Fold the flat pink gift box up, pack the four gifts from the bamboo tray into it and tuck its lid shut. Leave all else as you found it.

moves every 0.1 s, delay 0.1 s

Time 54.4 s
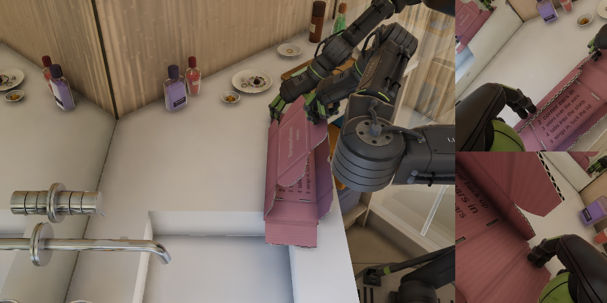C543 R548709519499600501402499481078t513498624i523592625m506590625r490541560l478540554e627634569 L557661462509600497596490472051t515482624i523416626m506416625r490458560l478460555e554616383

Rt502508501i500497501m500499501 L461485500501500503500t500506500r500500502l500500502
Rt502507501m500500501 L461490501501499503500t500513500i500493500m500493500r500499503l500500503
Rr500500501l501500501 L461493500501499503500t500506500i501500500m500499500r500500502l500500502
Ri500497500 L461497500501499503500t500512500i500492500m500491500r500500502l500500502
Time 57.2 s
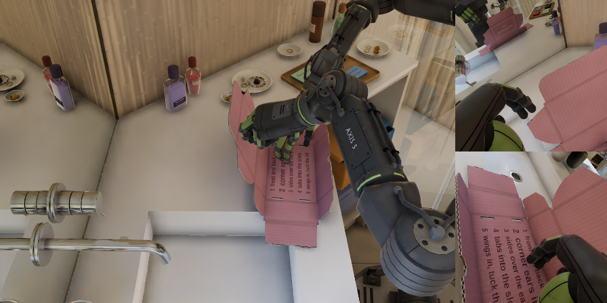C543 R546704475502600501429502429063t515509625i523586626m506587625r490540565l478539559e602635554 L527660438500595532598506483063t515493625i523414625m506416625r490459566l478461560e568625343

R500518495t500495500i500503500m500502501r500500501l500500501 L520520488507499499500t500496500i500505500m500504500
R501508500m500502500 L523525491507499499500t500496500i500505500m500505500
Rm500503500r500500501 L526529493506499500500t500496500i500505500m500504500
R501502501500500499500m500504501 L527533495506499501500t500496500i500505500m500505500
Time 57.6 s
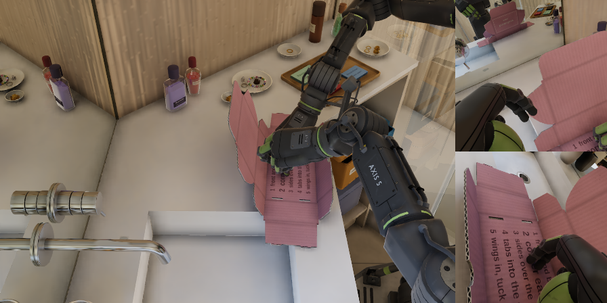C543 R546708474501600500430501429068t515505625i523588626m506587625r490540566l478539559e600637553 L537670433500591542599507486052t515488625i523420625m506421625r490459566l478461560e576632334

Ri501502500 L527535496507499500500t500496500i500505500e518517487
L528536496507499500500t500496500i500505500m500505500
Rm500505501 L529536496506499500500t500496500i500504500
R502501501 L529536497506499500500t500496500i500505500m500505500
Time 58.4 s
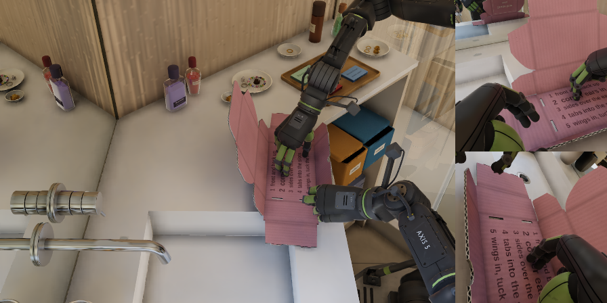C543 R546708474502600500430501428069t515505625i524589626m506588625r490540566l478539559e600637553 L560698431499582558599509489033t515478625i523430625m506430625r490459566l478461560e593648326

L502501500500500500500t500498500i500499500m501500500r500501500l501500500
Rm500507501 Li500499500m500499500
Lr500500501
L500499500m500499500
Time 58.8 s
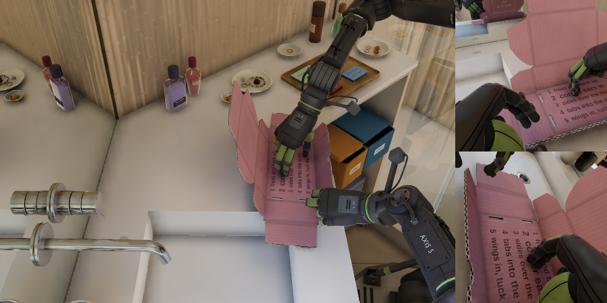C543 R546708474502600500430501428070t515505625i523589626m506589625r490540566l478539559e600637553 L560698431499582558599509489031t515476624i523430625m506430625r490460566l479461560e593648326

hold
L499499500
hold
hold
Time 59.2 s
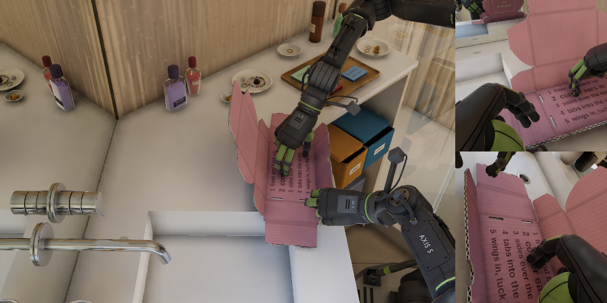C543 R546708474502600500430501428070t515505625i523589626m506589625r490540566l478539559e600637553 L560698431499582558599509489031t515476625i523430625m506430625r490460566l479461560e593648326

hold
R501504501
R501507501
R502509501m500506500
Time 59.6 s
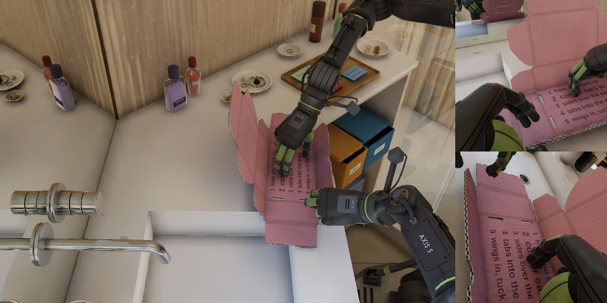C543 R546708473501600500430500428069t515505625i523589626m506589625r490540566l478539559e600637553 L560698431499582558599509489031t515476625i523430625m506430625r490460566l479461560e593648326

R502511501
Rm500508501
R503511502i501501500
hold
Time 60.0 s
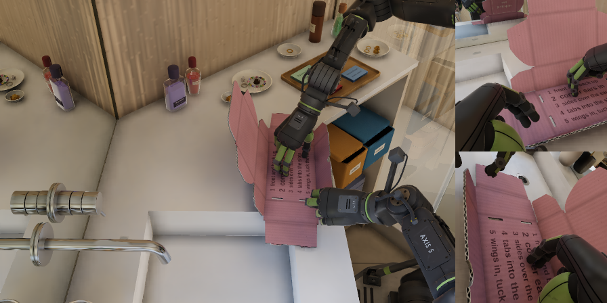C543 R546709473500600499430500428070t515504624i523588625m506590625r490540566l478539559e600637552 L560698431499582558599509489031t515476625i523430625m506430625r490460566l479461560e593648326

Ri501502500
L499500501i500501500
R503512502m500506502 L498509502
R503514502t500501500 L496520503500499500500
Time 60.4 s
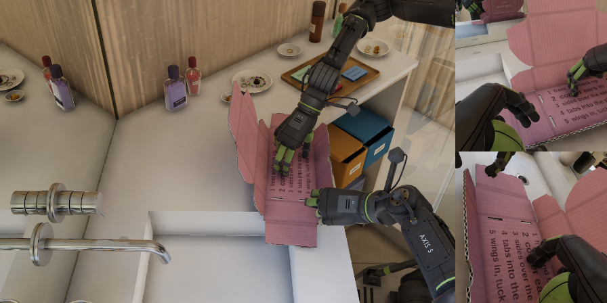C543 R546709473500600499430500428070t515504624i524588625m507590625r490540566l478539559e600637552 L559700432499582558599509489031t515476625i523430625m506430625r490460566l479461560e593649326

Ri501503500 L488515504e494506507
Rm500506502 L477500505500499499500e487496507
Rt500502500 L471491510500500497500
L472490518500500497500t500499500
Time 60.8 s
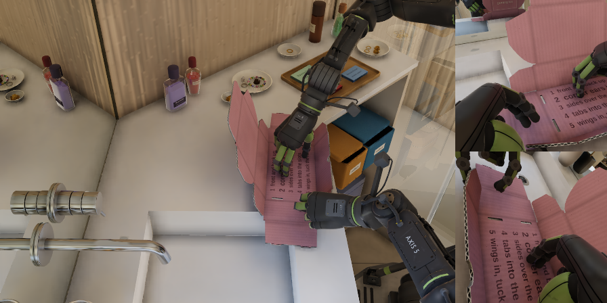C543 R545709473500600499430499428071t515503624i524589625m506589625r490540566l478539559e600637552 L552702434500582558599507490032t515478625i523431625m506430625r490460566l479461560e588649330

L482491526500500497500
R504515503t500503500 L495493531500500496500t501497499m500501500
Ri500502500 L507497530500500497500
Rt500504501 L517502527500499497500e488513523
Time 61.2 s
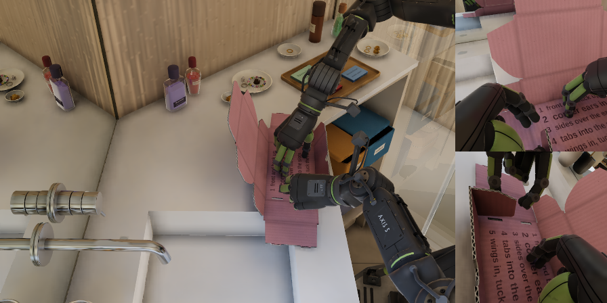C543 R545709473500600499430499428072t515503624i524590625m506589625r490540566l478539559e601638552 L548700446504582558599502490030t514475624i523431625m506431625r490460566l479461560e580653340

Ri499501500 L521507521499499497500t502499500
Rt500505501i499500500 L518510513499500498500t502501501
Ri499499500m500507503 L507500505
Rt500504500m500502502 L493484498500500501500
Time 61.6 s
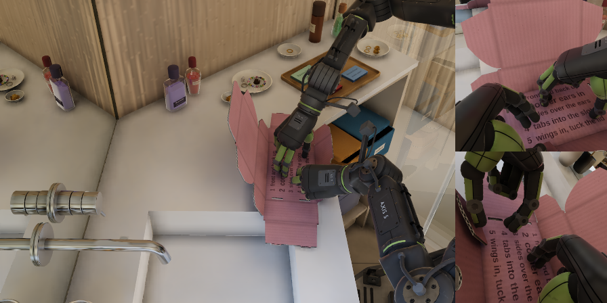C543 R545709473500600499430500428072t515503624i524591625m506589625r490540566l478539559e600637552 L555702452506582557600499490028t516474624i523431625m506431625r490460566l479461560e578657346

Rt500507500i500497500m500498501r500500499l501500499 L484470492t501502500
Rt500510500i500496500m500496500r500500497l501500497 L482464487501500501500t500503500i500499500m500499500
Rt500509500 L479475477e503473478
Rt500508501m500498501r500500497 L475492465t499502500i500498500m500497500e512473470
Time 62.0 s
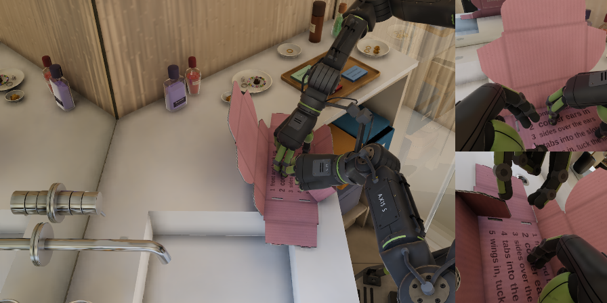C543 R545709473500600499430499428072t515502624i523590625m506588624r490540563l479539557e600637552 L548690446505582558600501491032t516477624i523430625m506430625r490460566l479461560e577648340

Rt500507501i500498501m500499501r500500497l500500498 L472505457i500498500m500498500
Rt500506501 L472510456500500499500t499502500i500497500m500497500
Ri500499500r500501499l500501499 L468516464500500498500t500503500i500497500
Rt500508500i500498500m500499501 L462522475500500497500m500498500
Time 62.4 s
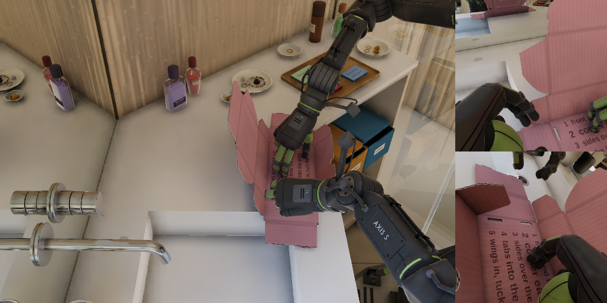C543 R545709473500600499430499428072t515502624i523590626m506588625r490540561l479540555e600638552 L535694428506582558600499491037t515479624i523427625m507427625r490460566l479461560e584640329

Rt500511500i500496500m500497500r499501499l500501499 L461524487499500496500t500503500i500498500m500497500
Rr499501498l500501498 L464521497499500496500m500498500e481498517
Rt500509501i500497501m500498501r500501497 L478514508499500497500i500499500
Rt500506500i500498500m500499501r500501498 L494506518
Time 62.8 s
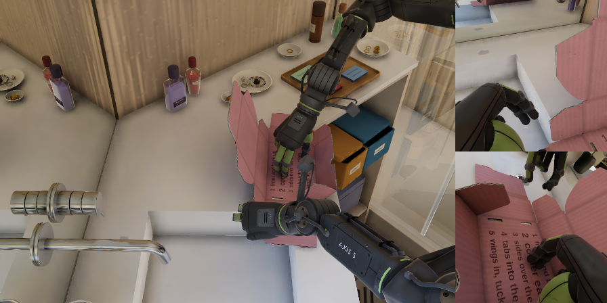C543 R545709473501600499430500428069t515504624i523589625m506587624r490542559l478541554e600637552 L520703426511582557599494490041t515481624i524425625m507425625r490460566l479461560e578639334

R505515504t500504500m500500501r500500501 L505502523
Rt500503500l501499501 L507499523t500499500i500501500m500501500
Rt500502500m500501501r500499503l501499502 L512497516500500501500
Rt500501500l500499503 L520495507500500503500t500497500i500502500m500502500
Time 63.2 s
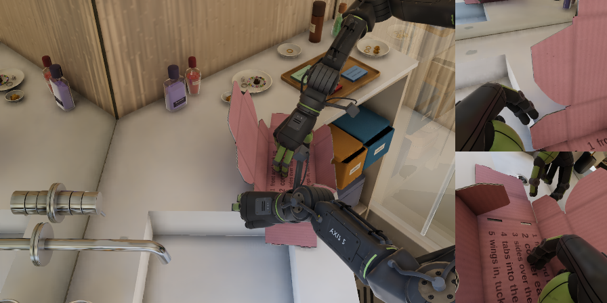C543 R545709473501600499430500428068t515505624i523589625m506587624r490541560l479540554e600637552 L524703435511582557599494490040t515481624i523426625m507425625r490460566l479461560e576643339

Ri500500501r500499502 L524495503501499507500t500496500i500502500r500500499
Rm500502501r500500502l500500502 L524496506501500510500t501487498i500507499m500506499r500500497l500500498
Rr500500502 L523497516501500511500t502479495i499512498m499510497l500500497
Rl501500501 L520496526501500511500t503472490i499515496m499513495r500500497
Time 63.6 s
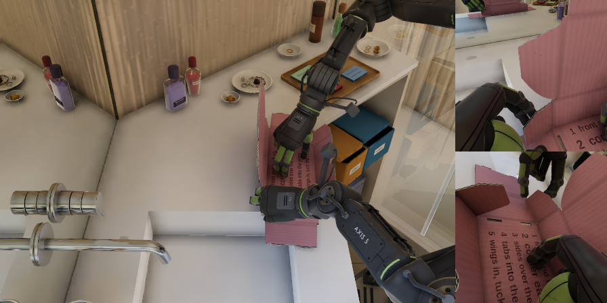C543 R545709473500600499430499428068t515505624i523589626m506587625r490541563l478540557e600637552 L533702438499582558599507491023t516469623i523431625m506431624r490460564l479461558e581650336

L508497534501501509500t501483494i499509498m500508497r500500497l501500497e493520522
Ri501500500r500500501l500499501 L495499542502502505500t496510503i501500501m501495503r500500502l500500502
L487503541501503503500t494515503i503502501r500500502l500500502
Rt500502501 L485509533501503503500t492515503i504502501r500499503
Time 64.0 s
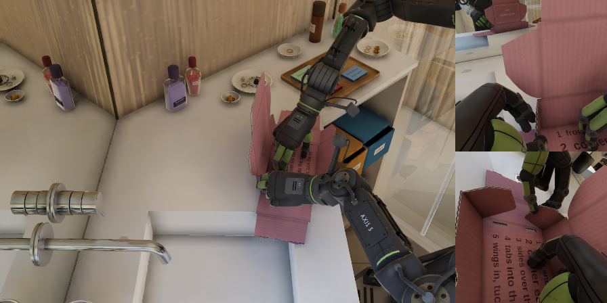C543 R545709473500600499430499429069t515503624i522585625m506588625r490541564l478539558e601638553 L532701450490581558598517492027t517473624i521430625m506433624r490460564l479461558e577658347

L491504515500502501500t496506501i503502501r500500502l500500501
L503490499t500499500i503501500l500500501
L510478492
L511472490500500499500i502500500e498484487
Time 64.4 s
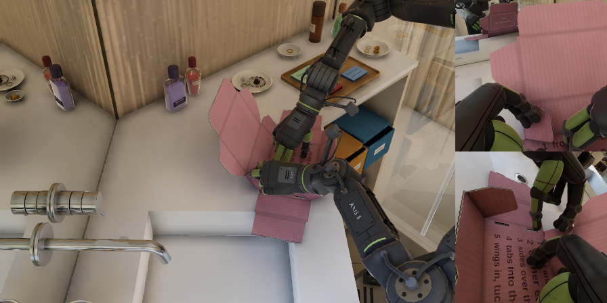C543 R545709473500600499430500429069t516504625i522586625m506588625r490541564l478539558e600637552 L531698453491581558598518491031t514478625i525432626m507431625r490460566l479461559e576657348

L510471490t501498500i501499500e497481487
L509474491i499499500
L506483494i498499500
L503493498
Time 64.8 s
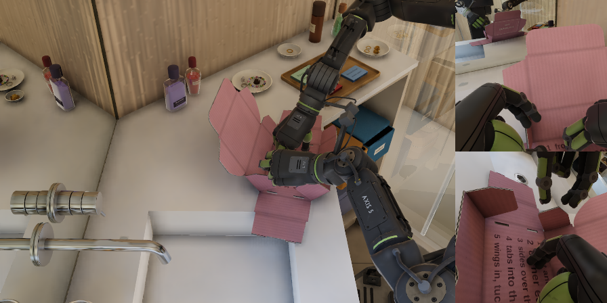C543 R545709473500600499430500429069t516503625i522586625m506588625r490541564l478539558e600637552 L535688449491581558598517491030t515476625i525431626m507431625r490460566l479461559e576651343

hold
hold
hold
R505499501r500500501l501500501 L501499504496507500500t500502500i500498500m500498500
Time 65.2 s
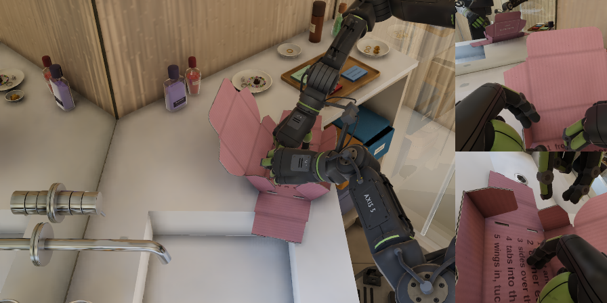C543 R545709473500600499430500429069t516503625i522586625m506588625r490541564l478539558e600637552 L535688450491581558598517491030t515476625i524431626m507431625r490460566l479461559e576651343

R505483502502500498500t499501500i502504500m500502501 L502498508492513500500t500504500i500496500m500496500
R504468505499504500500t499499500r500499501 L503496509491515501500
R507462509496509500500t500499500i499500500m500499500r500499501l500500501 L505496510491516501500t500504500i500496500m500496500
R513473514493513500500t500504500i500497500m500497500r500499500l500501500 L506496510491516501500t500503500i500497500m500497500
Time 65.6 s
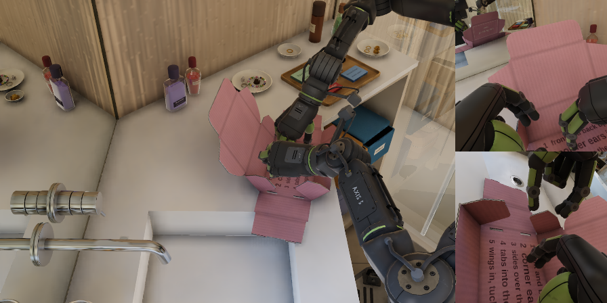C543 R547698475502600497425500434071t515504625i524589625m506590625r490540565l479539559e604633556 L536688453502588548593515468038t515479625i524427626m507427625r490460566l479461559e571644346

R516486518492515501500t500503500i500496500m500496500r500500501l500500501 L506497511490516501500t500504500i500496500m500496500e484477513
R517495520492516501500t500503500 L504498511490516501500t500504500
R516498520491517500500l501500500 L504499511491516501500t500505500i500496500m500496500
R516499519491517500500t500507500i500497500m500496499r500501498l500500498 L505500510491515502500
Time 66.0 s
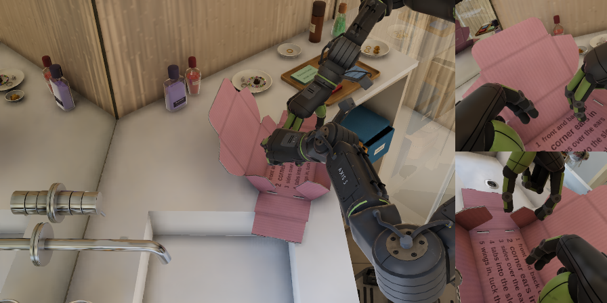C543 R553694483499599484411492454064t515507625i524586625m506586625r490540566l479539560e617635565 L538687457511594533582510444046t515484625i524423626m507423625r490460566l479461559e564635351

R517498518492517500500t500503500i500495500m500495500r500500499l500500499 L506501510491515503500t500504500i500496500m500496500
R518498518492517500500t500503500i500495500m500495500r499500500 L507502510491516504500t500503500i500496500m499496500
R517498518492516501500t500503499i500495500m500495500r500500501l500500501 L508503510491515505500t500504500i500495500m499495500
R517498518492516501500t500503500i500495500m500495500 L508505511492515506500t500504500m500496500e491490519
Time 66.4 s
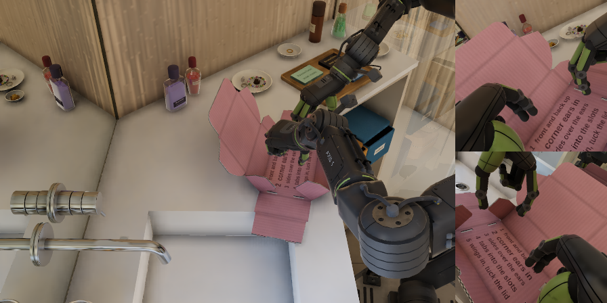C543 R560693491493596473403487480054t515512625i524580625m506580625r490540566l479539559e632636570 L541689461511598517567506426056t515488625i524418626m506418625r490460566l479461559e560630359

R517498518491517501500t500504500i500495500m500495500 L509507511492515507500t500505500i500495500m500495500e492492519
R517499517491517500500t500504500i500495500m500495500 L509511511492515507500e493495520
R517499517492516500500t500504500i500495500m500495500 L508515511493514506500t501504500i500496500m500496500e494499520
R519502516491516501500t500504500i500496500 L506523509494511505500e496507518
